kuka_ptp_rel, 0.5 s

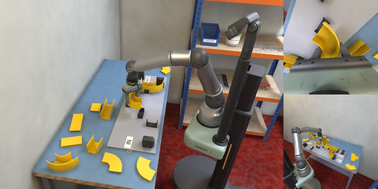R joints -72 29 -57 101 26 65 32, 470 239 106, 0 0 -100, 43 90 0, 55. Torso joints 398. Base. Camera -139 1255 980, 39 -72 -58, -87 -49 3

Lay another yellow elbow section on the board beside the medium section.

PTP_REL {A1 1.36, A2 1.64, A3 1.64, A4 1.23, A5 1.54, A6 -2.53, A7 -1.12}
GRIP(47.5)
